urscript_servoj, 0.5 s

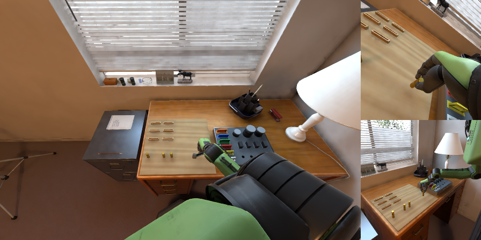R joints -24 25 114 -59 44, 354 -300 81, 0 4 -100, 89 -46 -2, 7, tips 15 35 124, 24 56 125, 6 58 125, -10 44 56. Torso joints 824. Base. Head -28 52. Camera 116 -36 812, 54 -29 -79, -47 -88 0
servoj([-0.4146, 0.4303, 1.9931, -1.0356, 0.7752])
rq_move(236)
set_thumb([0.015, 0.035, 0.124])
set_index([0.024, 0.056, 0.125])
set_middle([0.006, 0.058, 0.125])
set_ring([-0.010, 0.044, 0.056])
set_torso([0.824])
set_base([0.000, 0.000, 0.0000])
set_head([-0.4878, 0.9067])

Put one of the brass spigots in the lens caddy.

servoj([-0.4563, 0.5028, 2.0682, -1.0707, 0.8570])
rq_move(255)
set_thumb([0.017, 0.048, 0.120])
set_index([0.022, 0.049, 0.123])
set_middle([0.006, 0.051, 0.122])
set_base([0.000, 0.000, 0.0021])
set_head([-0.4854, 0.9068])
